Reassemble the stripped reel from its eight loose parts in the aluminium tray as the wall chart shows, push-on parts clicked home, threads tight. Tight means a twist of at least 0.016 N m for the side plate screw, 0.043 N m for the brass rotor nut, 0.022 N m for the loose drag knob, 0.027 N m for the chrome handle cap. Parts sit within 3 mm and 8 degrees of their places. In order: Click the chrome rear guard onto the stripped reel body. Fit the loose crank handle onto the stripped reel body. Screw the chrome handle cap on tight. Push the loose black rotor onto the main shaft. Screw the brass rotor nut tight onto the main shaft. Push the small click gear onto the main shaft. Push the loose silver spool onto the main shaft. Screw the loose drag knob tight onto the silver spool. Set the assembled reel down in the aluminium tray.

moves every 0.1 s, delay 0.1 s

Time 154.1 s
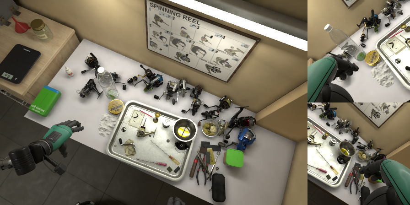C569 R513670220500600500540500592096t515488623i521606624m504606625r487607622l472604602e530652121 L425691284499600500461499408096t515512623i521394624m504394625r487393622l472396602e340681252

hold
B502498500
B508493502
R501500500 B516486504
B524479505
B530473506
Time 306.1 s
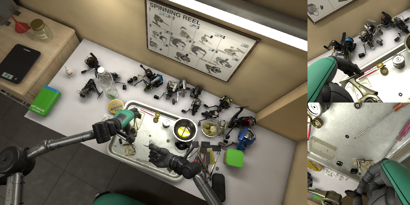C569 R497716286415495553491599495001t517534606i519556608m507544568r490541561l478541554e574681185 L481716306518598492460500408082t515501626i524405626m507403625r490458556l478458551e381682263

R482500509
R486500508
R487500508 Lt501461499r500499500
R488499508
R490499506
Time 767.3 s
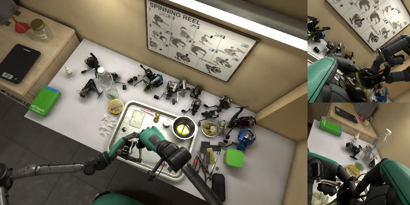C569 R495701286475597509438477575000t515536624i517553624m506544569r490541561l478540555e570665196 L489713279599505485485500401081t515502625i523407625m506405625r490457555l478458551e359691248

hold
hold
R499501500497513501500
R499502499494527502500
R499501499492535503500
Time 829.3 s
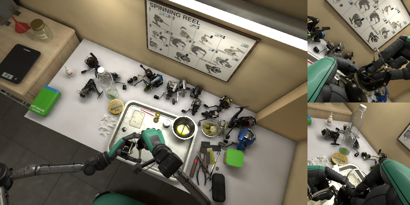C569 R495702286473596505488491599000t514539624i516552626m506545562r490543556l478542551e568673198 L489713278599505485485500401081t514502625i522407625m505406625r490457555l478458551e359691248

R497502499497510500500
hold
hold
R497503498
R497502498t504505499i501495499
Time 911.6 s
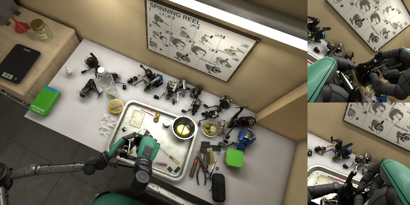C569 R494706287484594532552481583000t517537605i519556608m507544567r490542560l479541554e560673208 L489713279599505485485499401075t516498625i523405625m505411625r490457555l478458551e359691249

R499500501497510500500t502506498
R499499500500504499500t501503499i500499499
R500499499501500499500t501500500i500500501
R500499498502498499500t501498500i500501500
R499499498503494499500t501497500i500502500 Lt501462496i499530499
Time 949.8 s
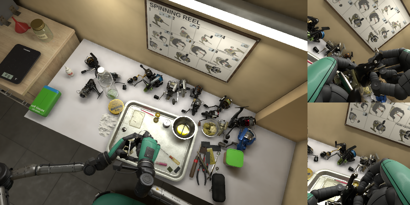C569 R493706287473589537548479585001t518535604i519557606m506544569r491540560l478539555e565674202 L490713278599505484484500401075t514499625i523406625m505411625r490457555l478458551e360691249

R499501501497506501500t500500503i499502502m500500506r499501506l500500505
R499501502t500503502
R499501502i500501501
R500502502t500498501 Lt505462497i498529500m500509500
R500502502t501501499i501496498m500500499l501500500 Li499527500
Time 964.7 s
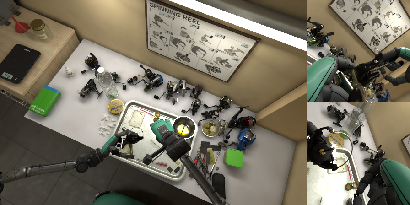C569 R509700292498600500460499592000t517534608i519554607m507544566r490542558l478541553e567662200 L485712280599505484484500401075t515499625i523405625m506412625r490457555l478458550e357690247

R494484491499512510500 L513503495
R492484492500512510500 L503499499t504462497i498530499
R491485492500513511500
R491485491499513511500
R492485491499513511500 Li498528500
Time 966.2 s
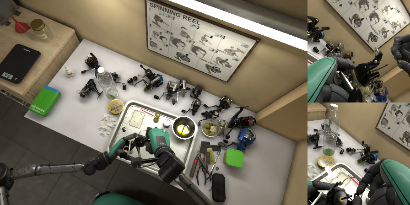C569 R499692285465594507503494600000t517534608i519554607m507544565r490543558l478541552e570662194 L490713278599505484484500401075t515499625i523405625m505411625r490457554l478458550e359692248

hold
R500501501496498502500e500498500 Li499528500
R500503503493496504500t500506497i500497499r500500499
R500504504491495505500 Li498529499
R499505503491496505500 Li498531499
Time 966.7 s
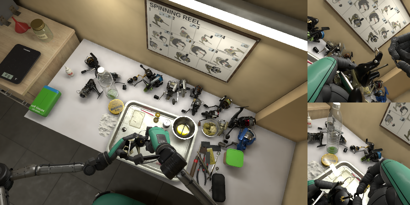C569 R498693286461592498499502600000t517535607i519554608m507544565r490543557l478541552e569662196 L490713278599505484484500401075t515499625i523406625m505412625r490457554l478458550e360692248

R498504502494497503500
R498503501 Li498528500
R498503500
R499503500
R499502499 Li498531499
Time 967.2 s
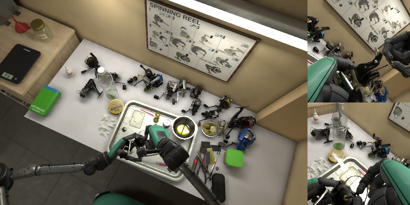C569 R498695286459591492496507600000t517535607i519555608m507544565r490542557l478541552e568664198 L490713278599505484484500401075t515499625i523405625m505412625r490457554l478458550e360692248

hold
hold
Li498529499
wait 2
R499500500503501502500 Li498528500
R499499499505502503500
R499500498506502503500
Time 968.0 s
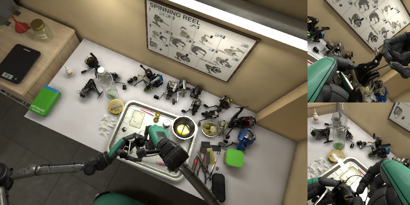C569 R497695286457590494497504600000t517535607i519555608m507544565r490542557l478541552e569665197 L490713278599505484484500401075t515499625i523406625m505412625r490457554l478458550e360692248

R500499498505502501500 Li498530499
R499500499
hold
Li499528500
hold
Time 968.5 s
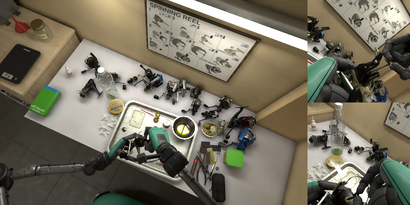C569 R497695286456590500499499600000t517535607i519555608m507544565r490542557l478541552e570665195 L490713278599505484484500401075t515499625i523406625m505412625r490457554l478458550e360692248

Li498529499
R500500500501500500500 Li498530499
R500501500
R500501500501501500500 Li498528500
R500501500
R500501500
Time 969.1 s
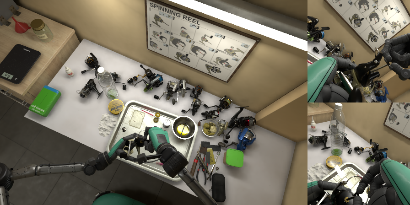C569 R497696286456590502500498600000t517535607i519555608m507544565r490542557l478541552e570666195 L490713278599505484484500401075t515499625i523406625m505412625r490457554l478458550e360692248

R499502500 Li498530499
hold
R499502499
R499502499 Li499528500
R499503499
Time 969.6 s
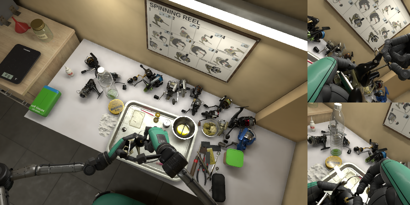C569 R497696286456590502500498600000t517535607i519555608m507544565r490542557l478541552e570666195 L490713278599505484484500401075t515499625i523406625m505412625r490457554l478458550e359692248

R498503500
R498504500t500504498i501495497 Li498530499
hold
hold
Li499528500
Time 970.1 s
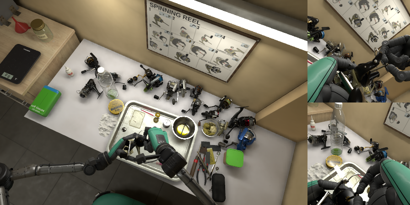C569 R496697286456590502500498600000t517535607i519555608m507544565r490542557l478541552e570666195 L490713278599505484484500401075t515499625i523406625m505412625r490457554l478458550e360692248

hold
hold
Li498530499
hold
hold
R500499500 Li498528500
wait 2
R499501500503501500500 Li499529499
R498504499506502500500
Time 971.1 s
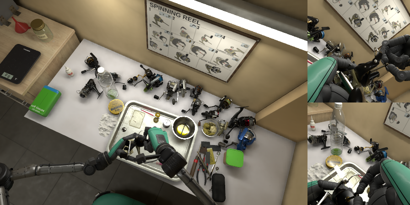C569 R496697287456590503500497600000t517535607i519555608m507544565r490542557l478541552e570666195 L490713278599505484484500401075t516499625i523405625m505412625r490457554l478458550e360692248

R498505499508503500500
R498505498508503500500e504501493 Li498528500
R498503499506502500500
hold
Li498530499
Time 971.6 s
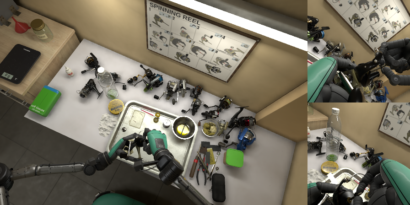C569 R496699287457589514504486599000t517535607i519555608m507544565r490542557l478541552e572667192 L490713278599505484484500401075t515499625i523405625m505412625r490457554l478458550e360692248

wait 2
Rt500502499i500498498 Lt503461496i499528499
R500499499t500499500i500499500
Ri500501500
Rt500498500i500502500
Rt500497500i499504500r500500501 Li498529499
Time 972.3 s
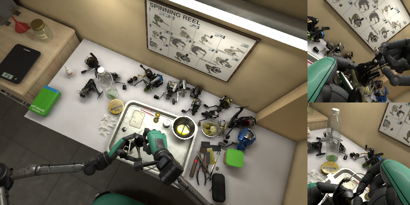C569 R496699287457589514504486599000t517534607i519555608m507544565r490542557l478541552e572667192 L490713278599505484484500401075t515499625i523406625m505412625r490457554l478458550e360692248

Rt500498500i499505500m500499505r500499502l500500502
Rt501500500m500500506r500497504l500500503
Rm500499507r500497504l501498505 Lt502462496i498528500
Rm500500505r500498504l501498504
R500499499m500500502
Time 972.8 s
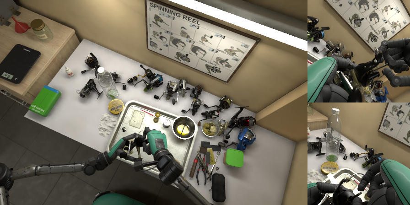C569 R496699287457589514504486599004t518533607i518560608m507543571r490539562l479540556e572667192 L490713278599505484484500401075t515499625i523406625m505412625r490457554l478458550e360692248

R501496499499500500500m500501502r500500502l500500502 Li498531499
R503492499r500500502
R504486499497500499500
R506481498495502498500r500501501l500500501 Li498530499
R506476497493505496500r500501501
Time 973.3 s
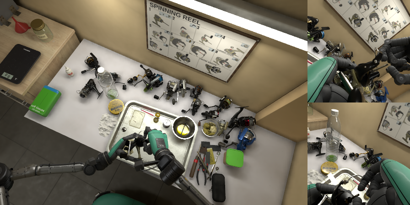C569 R497695286457590512504489599004t518533607i518560608m507544574r490539565l479539559e572665192 L490713278599505484484500401075t515499625i523406625m505411625r490457555l478458550e360692248

R506474497493506496500
R504480497494505497500
R503490499497502498500
R501497499
hold
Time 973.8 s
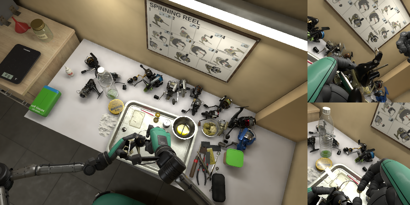C569 R499687285462592506511498599004t518533607i518560608m507544574r490540566l479539560e570660194 L490713278599505484484500401075t515499625i523406625m505411625r490457555l478458550e360692248

hold
Rt500500501i500501502m499500501
Rt500494508i498510511m499501510
Rt500480517i499525517m498512534
Rt499463516i502537513m498541547
Rt498463508i506532504m500554539
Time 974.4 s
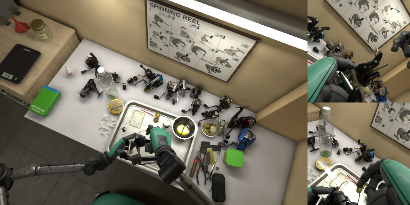C569 R499687285462592506510497599042t518513623i517586626m504555609r490540566l479539560e570660194 L490713278599505484484500401075t515499625i523406625m505411625r490457555l478458550e360692248

Ri506519499m502548517
Rt498489498i505508499m502527502
Rm501512499
Ri501500500
Rt500506501i500496501m500493500
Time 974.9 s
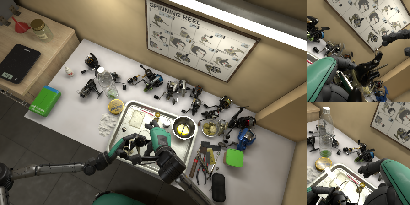C569 R499687285462592506510497599096t515488623i524604625m506606625r490540566l479539560e570660194 L490713278599505484484500401075t515499625i523406625m505411625r490457555l478458550e360692248

R500500500t500511501i500491500m500488500
Rt500513501i500489500m500488500
Rt500512500m500488500
Rt500512500i500492499m500488500
Rt500512500i500488500m500488500
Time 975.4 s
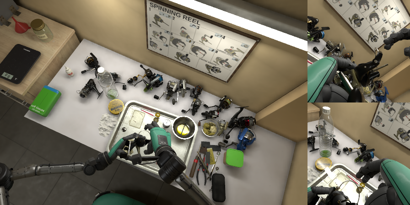C569 R499687285462592506510497599068t515505624i524591625m506588625r490540566l479539560e570660194 L490713278599505484484500401075t515499625i523406625m505411625r490457555l478458550e360692248

Rt500513500i500488500m500488500 Lt504462496m500509499
Rt500511500i500488500m500488500
Rt500510500i500488500m500488500
Rt500509500i500488500m500488500
Rt500509500i500488500m500488500
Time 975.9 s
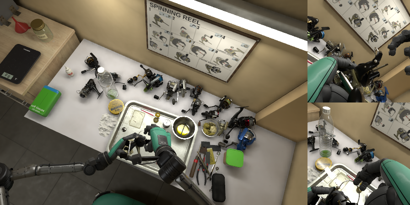C569 R499687285462592506510497599032t515522625i524571625m506569626r490540566l479539560e570660194 L490713278599505484484500401075t515499625i523406625m506412625r490457555l478458550e360692248

Rt500510500i500488500m500494500
Rt500510500i500495500m500494500
Rt500504500i500495500
Rt500502500i500499500m500499500
Rt500504499i500496499m500497499l500500499
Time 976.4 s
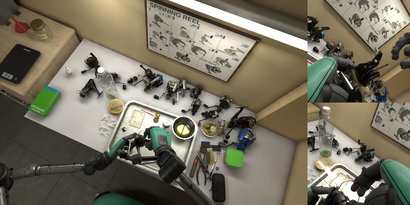C569 R499687285462592506510497599012t515533625i524560626m506560626r490540566l479539560e570660194 L490713278599505484484500401075t515499625i523406625m506412625r490457555l478458550e360692248

Rt500502500i500499500m500499500l501500500
Rt500504499i500497499m500497499
R500500500t500499500i500501500m500501500
Rt500499500
R499501499
hold
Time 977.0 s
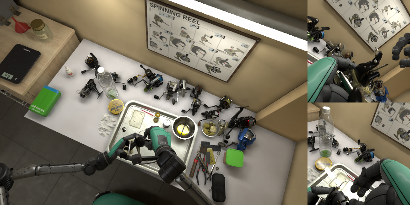C569 R499687285462592506510497599009t515535624i524559625m506559625r490540566l479539560e570660194 L490713278599505484484500401075t515499625i523406625m506412625r490457555l478458550e360692248

Li498529500
R500500500
hold
R500501500 Li498531499
hold
hold
R500500499 Li498529500
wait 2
R499500500 Li498531499
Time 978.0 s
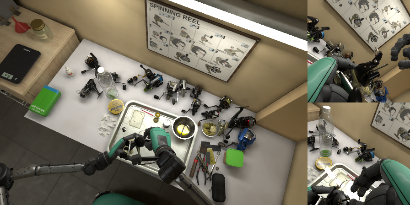C569 R499688285462592506510497599009t515535624i524559625m506559625r490540566l479539560e570660194 L490713278599505484484500401075t515499625i523405625m506412625r490457555l478458550e360692248

R499501500
R499502500
R499503499 Li498529500
R498503499
R498503500
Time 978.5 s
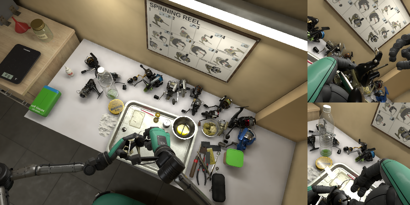C569 R499689285462592506510497599009t515535624i524559625m506559625r490540566l479539560e570661195 L490713278599505484484500401075t515499625i523405625m506412625r490457555l478458550e360692248

R498503500 Li498531499
R499503500
R499503500
R499503500 Li498529500
R498503500
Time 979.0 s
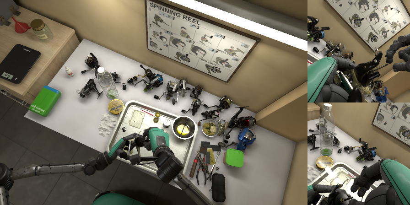C569 R498691285462592506510498599009t515535624i524559625m506559625r490540566l479539560e570661195 L490713278599505484484500401075t515499625i523406625m506412625r490457555l478458550e360692248

R497505500
R496509500 Li498531499
R495512500e499501502
R495513500
R495510501t500501500 Li498529500
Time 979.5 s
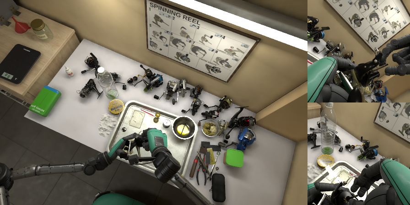C569 R496696285462592506510497599009t515535624i524559625m506559625r490540566l479539560e569662196 L490713278599505484484500401075t515499625i523406625m506412625r490457555l478458550e360692248

R496507500t500505499i500498500m500498499r500500499l500500499
R498504500t500502500i500499500m500498500r499500500l499500500
R499503500t500502500m500499500 Li498531499
R499502500t500506498i499497499m500497499r500501499l500500499
Rt500501500i500499500m500499500r500500501l501500500
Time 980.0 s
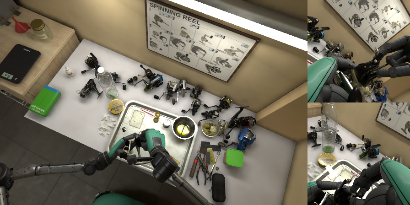C569 R495698286462592506510497599004t515538624i523557625m506557625r490540565l478539559e569663197 L490713278599505484484500401075t515499625i523406625m506412625r490457555l478458550e359692248

Rt500505498i500498499m500498499r500500499l501500499 Li498528500m499508500
Rt501509497i499496499m500496499r500500497l500500497
Rt501511496i499495498m500495498r500500497l500500497
Rr500500497
Rt500504499i500499500m500499500r500500497l501501498
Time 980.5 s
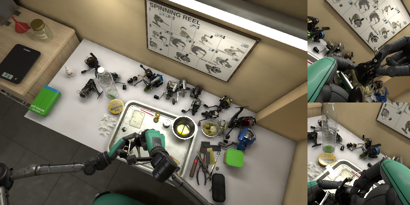C569 R495698286462592506510498599000t516543622i523553623m506552623r490540562l479539556e569663197 L490713279599505484484500401075t516498625i523405625m505411625r490457554l478458550e359692248

R500500500m500501500l501501498
Rm500501500r500500497l501501498
R500501500t501505499r500501497l500500498
R499501500m500499500l500500498 Lt501462497i499528500
R499502500r500501498l500500498
R498503500i500499500r500501498l500501498
R498504501
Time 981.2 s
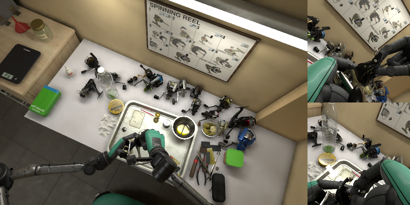C569 R494699286462592506511497599000t515543623i523553624m506552623r490541557l479540552e569664197 L490713279599505484485499401075t516498625i523405625m505411625r490457554l478458550e359692248

R498504501t500505498r499501499
R499503500i500499500r499502499
hold
hold
hold
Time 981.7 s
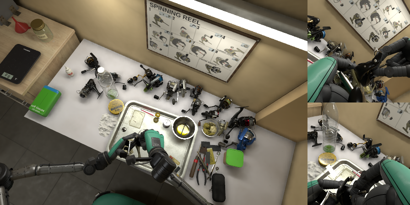C569 R494700286462592507511497599000t516544623i523552624m506551623r490543556l478541551e569664197 L490714279599505485485499401075t516498625i523405625m505411625r490457555l478458550e359692248

R500501501
R500500501t500499500i500503500m500503501r500498502l500499501 Lt500462497m500509500
R501499501t500492501i501508501m500508502r500499503l501498506
R502497501t499489502i501510502m500511503r500499506l501498505
R504489500499500500500t499490501i501508501m500510502r500499505 Lt502462496i499532499
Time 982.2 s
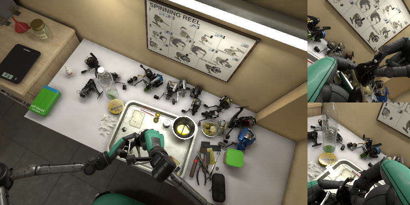C569 R494700286462592506511497599002t516538623i523557625m506555624r490542558l478540554e569664197 L490713278599505484484499401075t513499625i523405625m506411625r490457555l478458551e359692248

R508480499l500500502
R510474499m500505501r500500502l500500502
R511474498t501500500m500501500r500500502
R510473498r500500502l500500502e503488493
R509475498m500499500r500500502
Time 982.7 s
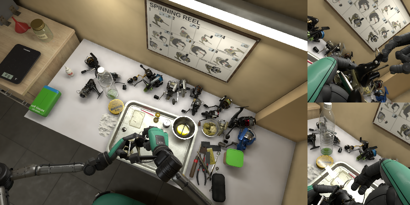C569 R499689286462592506510498599017t515531624i524562625m506564625r490541564l478539558e570660195 L490713278599505484484500401075t513499625i524406625m506411625r490457555l478458551e360692248

R506483498r500500502 Lt505462496i498530499
Rl501500501
Rr500499501
hold
hold
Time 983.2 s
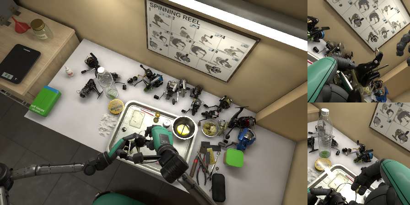C569 R501684285462592506510498599016t515531624i524562625m506563625r490540566l479539560e570658194 L490713278599505484484500401075t514499624i524406625m506411625r490457555l478458551e360692248

R508506513499500492500t500498500i500501500m500501500 L487497504
R517513526498500485500t500493500i500507500m500507500 L475494509t505461496m499509499
R521518533498499482500t500487500i500513500m500512500 L466493513
R520520532498499481500t500484500i500516500m500516500 L467494512
R519522529498500481500t500487500i500513500m500513500 L467494512
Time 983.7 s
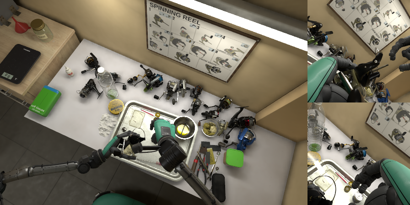C569 R507690295479598503509499600034t515522624i524572625m506572625r490540566l479539560e564657202 L480711282599506484484500401075t514499625i524406625m506412625r490457555l478458551e351687242

R517524526498500482500e480496522 L468493511
R515528523499500488500e486501515 L468493512t506461497m499508500
R513530521 L470493511
R512534518 L481495507
R511536516 Li498528500
